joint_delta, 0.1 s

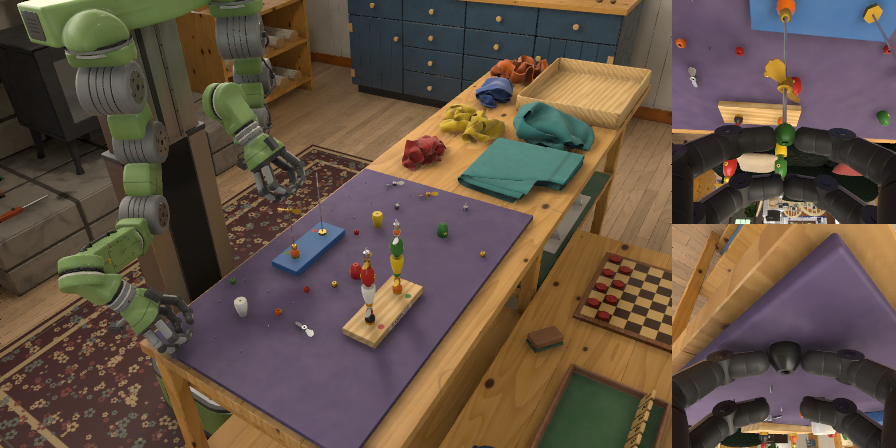R joints 58 -20 38 90 102 -149 -116, 368 -368 824, 44 45 -78, -71 71 1, 20, tips 19 -17 131, 18 19 131, -18 19 131, -18 -19 131. L joints -54 -31 80 83 16 -134 1, 424 -46 1016, 63 5 -77, -7 100 0, 10, tips 18 13 131, 18 -13 131, -18 -7 130, -18 7 130. Torso joints 669. Base. Camera 1180 -847 1679, -52 64 -57, 81 59 -7

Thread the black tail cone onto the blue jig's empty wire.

R500500496502495504495495t500500500i500496500m500496500r500504500 L500493473509479536490496t500499499i500501500m500501499r500499500 B500500500
